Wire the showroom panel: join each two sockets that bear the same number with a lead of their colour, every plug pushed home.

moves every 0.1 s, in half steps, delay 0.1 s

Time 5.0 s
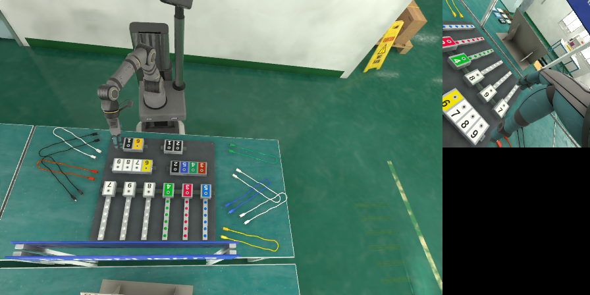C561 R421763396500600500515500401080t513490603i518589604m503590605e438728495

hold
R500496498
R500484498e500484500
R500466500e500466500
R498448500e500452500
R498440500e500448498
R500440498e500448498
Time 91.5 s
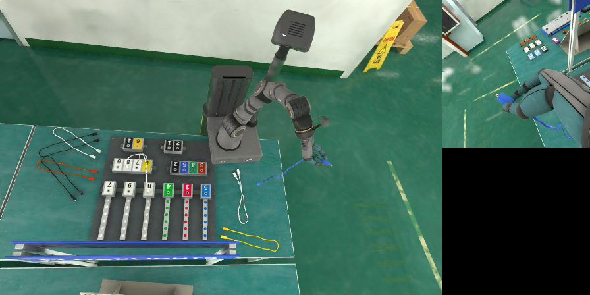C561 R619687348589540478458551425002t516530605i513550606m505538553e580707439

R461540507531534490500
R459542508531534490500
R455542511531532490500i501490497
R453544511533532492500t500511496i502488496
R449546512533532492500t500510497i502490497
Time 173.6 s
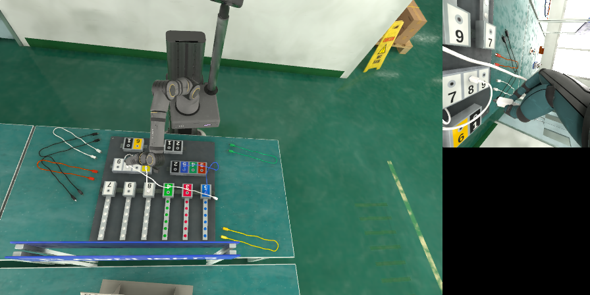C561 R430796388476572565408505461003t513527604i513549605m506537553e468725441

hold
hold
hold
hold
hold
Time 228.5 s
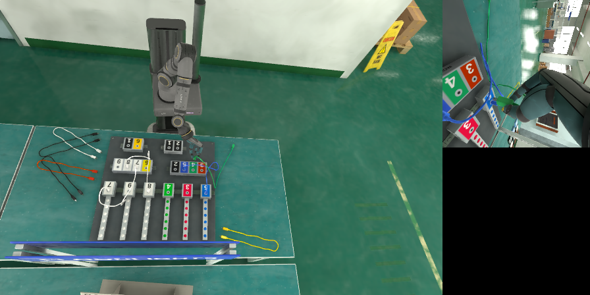C561 R510799396496573432600502497003t513527604i513548605m506538552e488709484

hold
hold
hold
hold
hold
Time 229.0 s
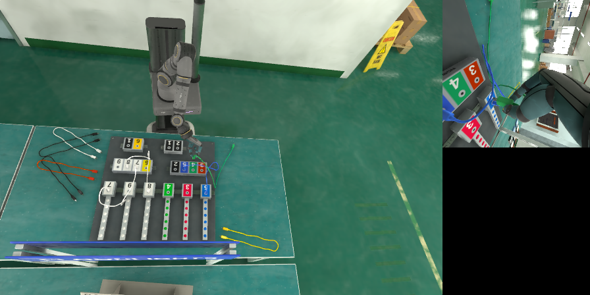C561 R508799398496573432600503497003t513527604i513548605m506538552e487709485

R500512498
R498524500
R498544500498500498500
R498558500
R498576498495500497500
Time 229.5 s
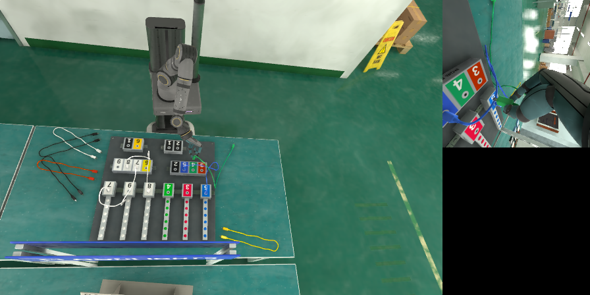C561 R508803398496573432600502497003t513527604i513548605m506538552e489711483

R497584496493500497500
R499578492491500496500
R500560488491500496500
R501536482e527542472
R501516475
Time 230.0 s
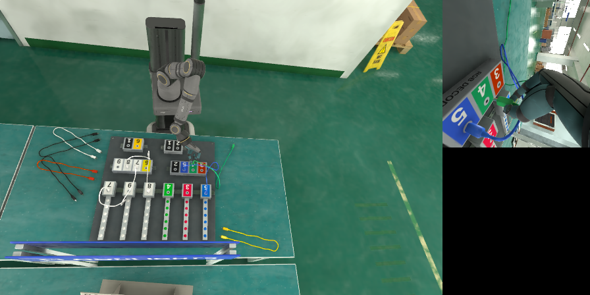C561 R509819397498569428600500497003t513527604i513548605m506538552e500722473

R503506475
R502500479
R502500487
hold
hold
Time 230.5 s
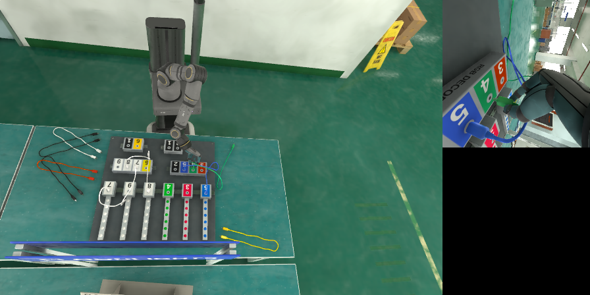C561 R509821392499569427600499497003t513527604i513548605m506538552e502726470

hold
R498498498
hold
R498500498498500500500
R500504498
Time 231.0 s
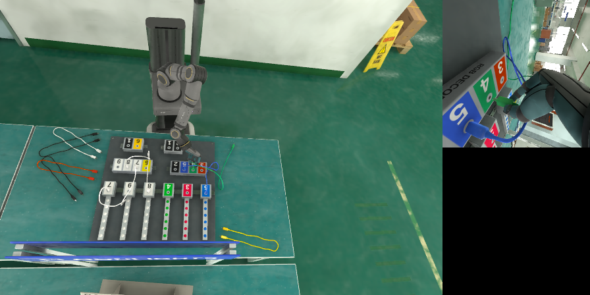C561 R509821392499569427600499497003t513527604i513548605m506538552e502726470

R500508500498500500500
R500508500
R498506500
R498506498
R498506498
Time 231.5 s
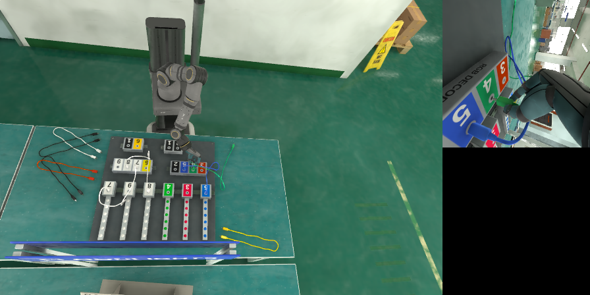C561 R509823392498568426600499497003t513527604i513548605m506538552e502728470

R500506498
R500506500500508500500
R502506498500522500500t502509498
R502506498500536500500t503511497i501491497
R502506498500542500500t504512496i502489496
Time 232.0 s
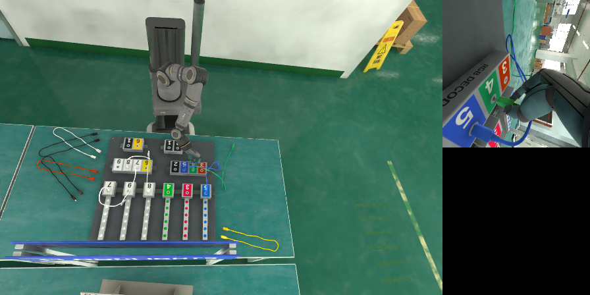C561 R509824392497568426600499495003t513527604i513548605m506538552e503728470

R502506498500546500500t503514496i502487496
R504506497500546500500t504515495i503485495
R504504497500546502500t503516494i503483493
R502504498500546502500
R502504498502540500500
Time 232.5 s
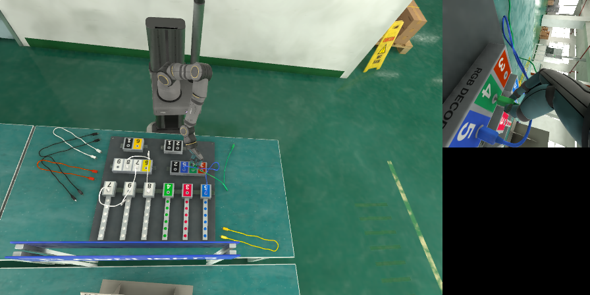C561 R510824391474567431593499464002t513529604i514549606m506538552e509728477

R500504500502526500500t504516494
hold
R498502498500504500500
hold
Rt501516494i503482492
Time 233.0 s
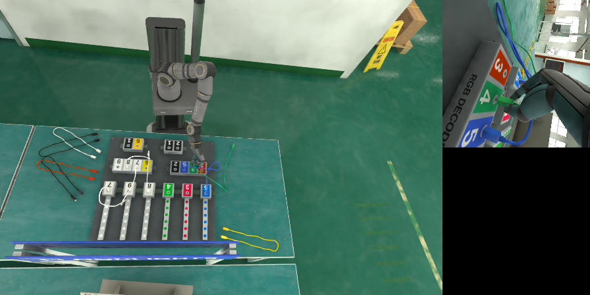C561 R510825391460568439583499445002t513528604i513548605m506538552e513730482

R496504501500494500500t502524490i505475487m500500501
R492508501500482500500t504531485i506468481
R489510504500470500500t504531484i504468480
R487512505500462500500i506468480
R487514505502460500500
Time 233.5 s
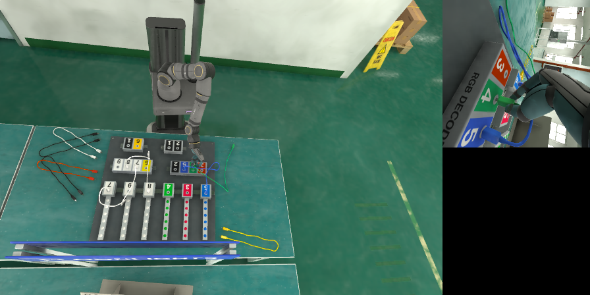C561 R510825391465567435588499452001t512529604i514548605m506538553e511729479

R487516505502460502500e480506461
R486516503502460502500
R486514501502460502500
R486514499502460502500
R486514499502460502500
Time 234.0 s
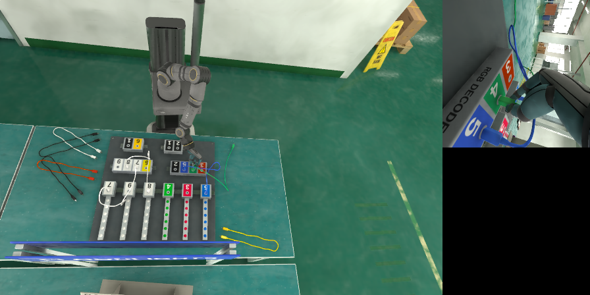C561 R509826392486567427598499481001t512530603i513548605m506538553e506729471

R487514498502466502500
R489514498502478502500
hold
hold
hold
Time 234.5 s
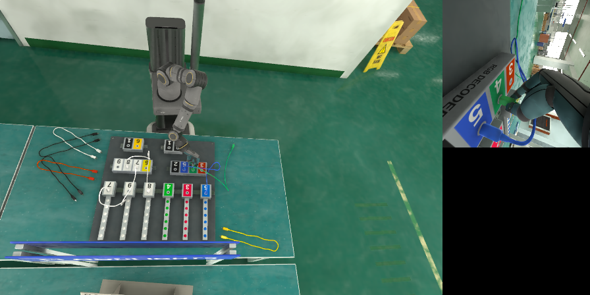C561 R508826392502567426600499501000t512531603i513550606m506538553e503731466

R496508499t504523489i506471485
R498502498t501509497i502488496
R498500500t500499500i500501500
R499500504
R495498515t500498500i500501500
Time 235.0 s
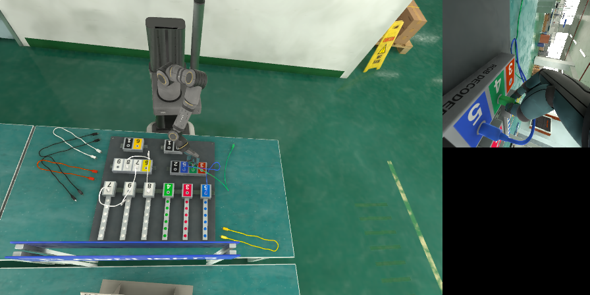C561 R508826392502567426600499502002t513530603i513551606m506538553e502730466

R493492526t500498500i500501500
R490470532t500495500i500504499m500500501
R490446534502500500500t500495501i500504499m500499504e483450542
R495424538512500498500t500495501i500503499m500498506
R504414542524502498500i500501500m500500504
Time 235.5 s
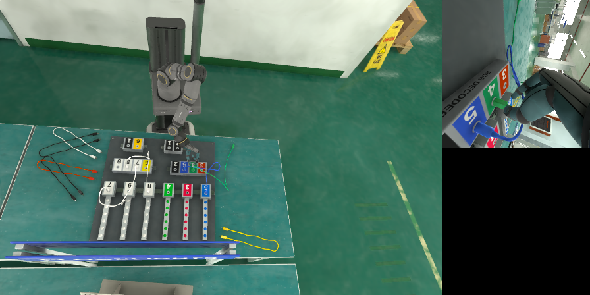C561 R507820398502568427600499502009t512525604i513557606m506537556e501725471

R520420543534504496500i500499500m499501503
R536436540542504496500m499500502
R551458535544504496500m500500502
R562472529544506496500
R568486526546506495500m500500502
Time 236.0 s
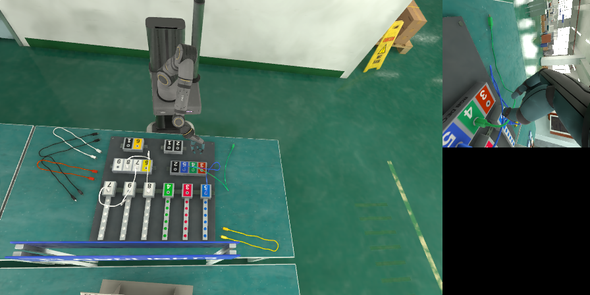C561 R514806408503585448600496499011t512523604i513556605m505537560e489710484

R570492523546506495500e525512501
R569498522546504495500
R572498523546504495500
R572498523546506495500
R572500523546506495500
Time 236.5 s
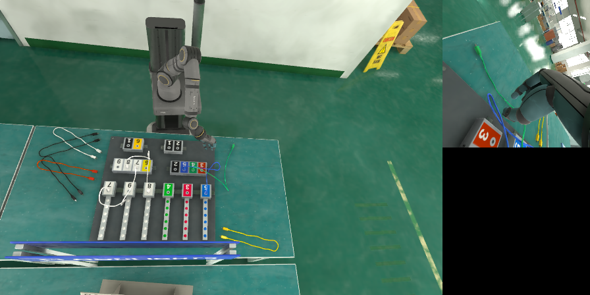C561 R530805414504598479600495494011t512523604i513556605m505537562e493712484

R569500522546506495500
R569500522546506495500
R569500522546506495500
R569500522546506493500
R569500522546506493500
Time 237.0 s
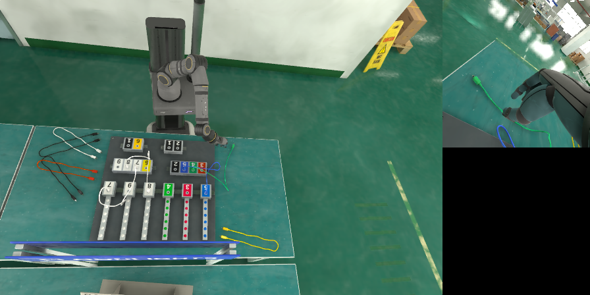C561 R544805420506599510599495488011t512523604i513556605m505537562e501719480

R569500522546504493500
R569502522546504495500
R569504522546506495500
R569512522546506493500
R565524522546506493500
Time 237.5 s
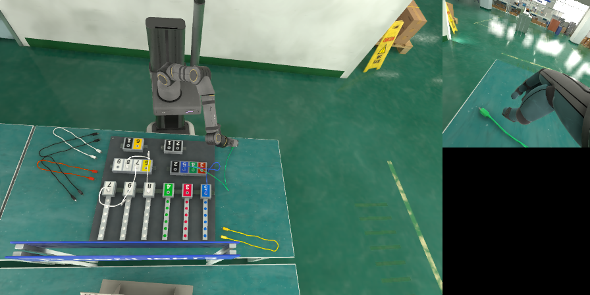C561 R560806426510589543598497483011t512523604i513556605m505537562e507729473

R556542518546506493500
R541558513542506494500
R523574506532504496500
R511580502
R502572502508502499500
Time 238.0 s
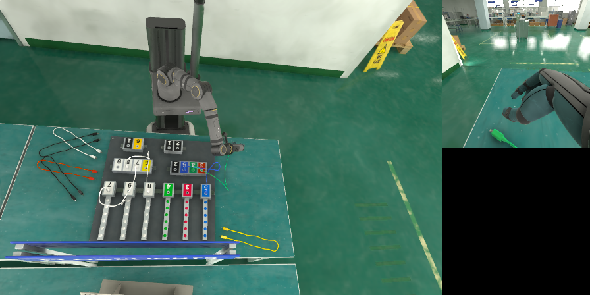C561 R572815430515571569598500478011t512523604i513556605m505537562e510746463

R500556500
R498534500
hold
hold
hold
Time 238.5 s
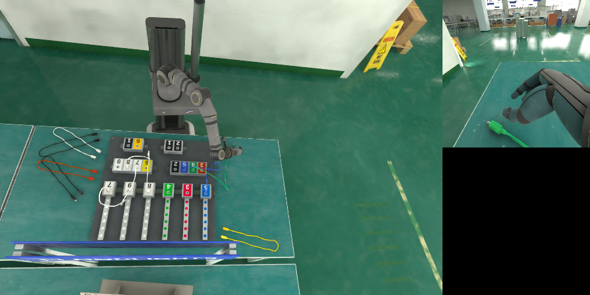C561 R573826431516568572597500478011t512523604i513556605m505537562e511754460

hold
R491506508500504500500
R485518515500508500500
R478536524500516500500
R475550529500520500500e508486513
R478556524500518500500e510500510
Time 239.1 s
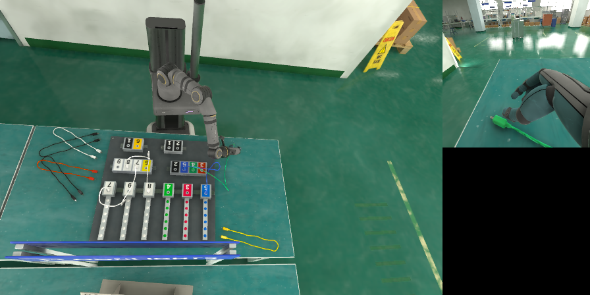C561 R571831433521568570596500471011t512523604i513556605m505537562e511752461

R483554517500512500500
R489544508
R495532505
hold
R498506500
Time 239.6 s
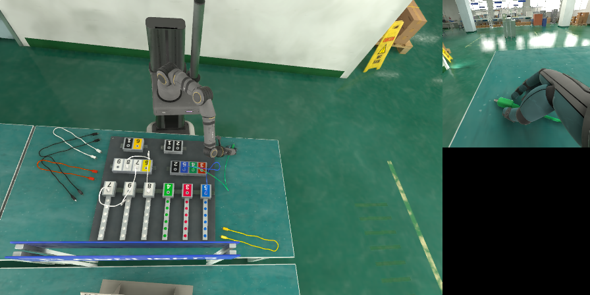C561 R568841436526568569594500465011t512523604i513556605m505537562e512754462

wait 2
Rt500504501i500495500
hold
R500500500t500504500i500494500
Rt500506500i501494500
Rt500506500i501494500
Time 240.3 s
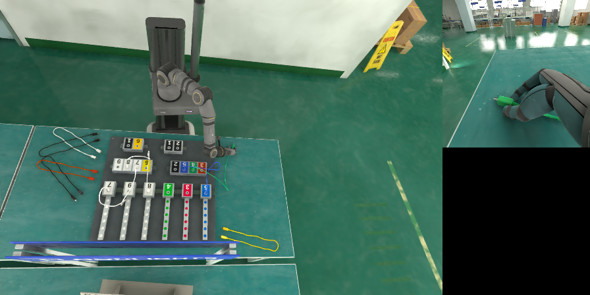C561 R568841436526568569594500465006t513526605i513552606m505537562e512755462

Rt499501499i500497499
Rt500507497i501492497
R498498500t500514495i502486494m500500497
R498484498t500514495i502488495
R498466498t500509498i501493498
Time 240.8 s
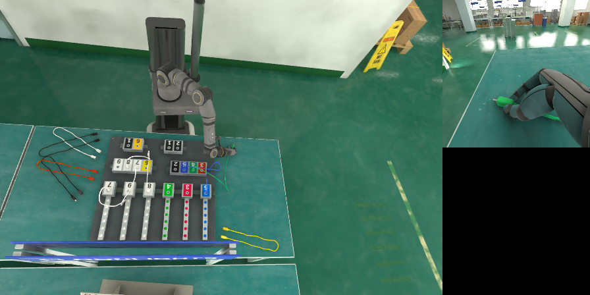C561 R568841437526568569594500465002t514527605i513548605m505537561e512755462

R498440500m500500497
R498420500500498500500t501508498
R498398500498498500500m500500497
R498382498494498501500t501508497i502491496
R491380496482496503500t501510497i502489496m500500498
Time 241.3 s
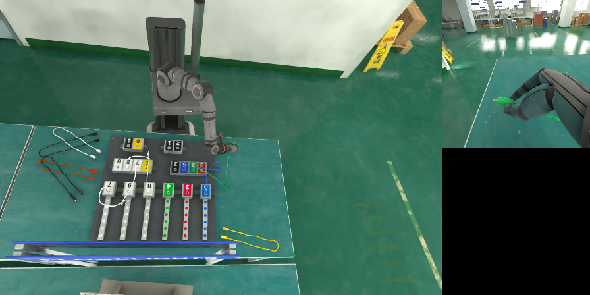C561 R568828436525568568594500465002t513528605i513549606m505537557e511745465

R482386489469494506500t501512496i502488496m500500498
R460400469463494507500t501514495i502487495m500500498
R440412450461494507500t502516494i503485494m500500498
R423424435463494509500t502518494i503483493
R416434430463494509500t502517494e470464514
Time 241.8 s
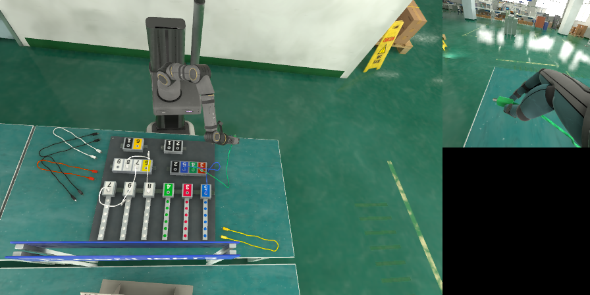C561 R564807433521581555595497468002t513528604i514548605m505537554e505726474

R413440427465494509500t502514495i500485494
R411444427465494507500t503512496i499487495m500501499
R408450424463494507500t503507498i497492497
R406456424463494507500
R406462422463494509500t503507498
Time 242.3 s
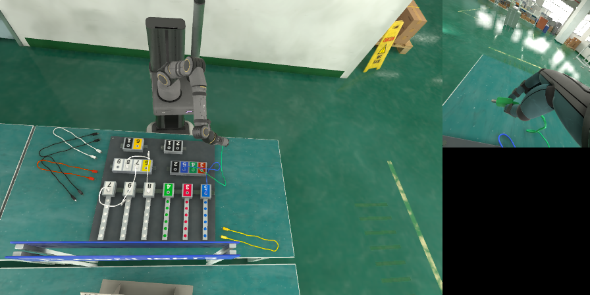C561 R543792415513595528596494474002t513529604i515549606m505538553e498719476

R406466422461494509500i501492498
R404472421461494509500
R404478421461494507500
R401484419461494507500
R402492421461494507500
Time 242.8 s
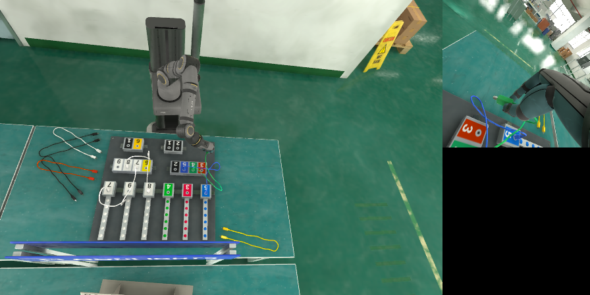C561 R522785397506600500598494481003t515528604i513549606m505538552e492717473

R402498421461494509500
R404506421461494509500t499508498i501492497
R404516421459494510500
R404526421459494508500
R404534422461494507500t500510497i502490496
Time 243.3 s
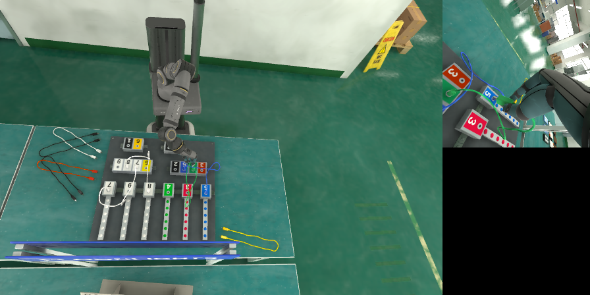C561 R501785378501596471599495487003t515528605i513549606m505538552e487720466

R406542424461494507500t500509497i501491497
R414554431461494507500t501511496i502490496e476542450
R423568439461496507500t500512496i502488496e477544453
R447586457465496509500t501514495i503486494e484544460
R469602475471496508500t501515495i503484494e487544466
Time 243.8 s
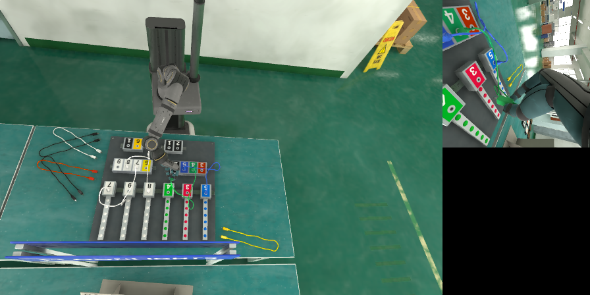C561 R481795361498583444600498493002t514528604i513549605m505538552e481728455

R486604492480498504500t501517494i503483493e494544471
R496596499
R498576500t501511496i498488495
R500558500t504506498i495492496
R500534500t506506498
